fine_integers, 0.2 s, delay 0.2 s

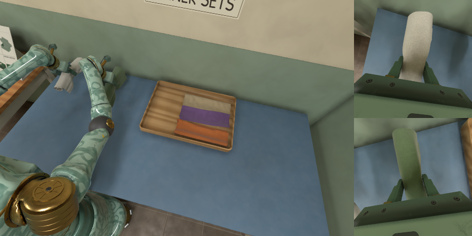R 687 -51 126, 41 -1 -91, -1 -100 1, 48. L 700 199 125, 44 -1 -90, 0 -100 1, 48. Base. Camera 89 -520 874, 53 7 -85, 22 -97 5
68671,-5130,12600,30603,-58,6552,4814,69953,19902,12517,30514,17,7043,4753,0,0,0

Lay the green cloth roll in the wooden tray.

68643,-5097,12662,30593,-58,6562,4242,69917,19960,12545,30491,27,7074,4191,-99,-581,-20
